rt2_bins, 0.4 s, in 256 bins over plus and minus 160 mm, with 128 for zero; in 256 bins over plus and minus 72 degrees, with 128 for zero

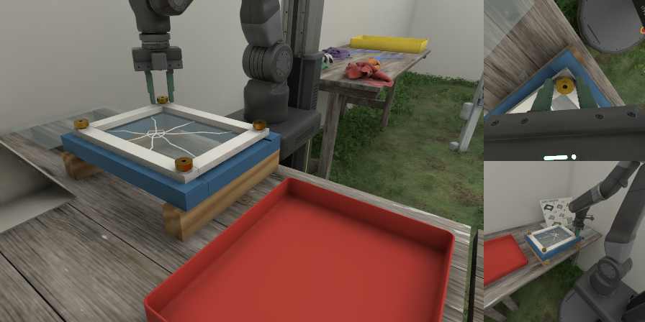R 397 -107 118, 0 0 -100, -82 57 0, 34. Base. Camera 904 496 336, -73 -51 -46, -58 82 1

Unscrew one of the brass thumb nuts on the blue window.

0 127 129 128 128 128 128 175 128 128 128
